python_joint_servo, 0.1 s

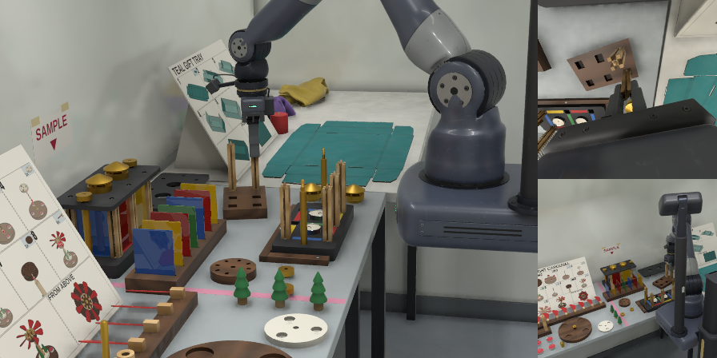R joints 20 44 86 0 51 -36, 500 -162 110, -1 1 -100, 26 -97 -1, 15. Torso joints 536. Base. Camera 36 1616 620, 23 -93 -30, -97 -23 -3
arm.servo_j([0.355, 0.771, 1.497, 0.006, 0.883, -0.622])
arm.gripper.move(0.015)
torso.move(0.536)
base.move(0.000, 0.000, 0.000)

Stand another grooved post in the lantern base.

arm.servo_j([0.354, 0.732, 1.494, 0.007, 0.923, -0.621])
arm.gripper.move(0.000)
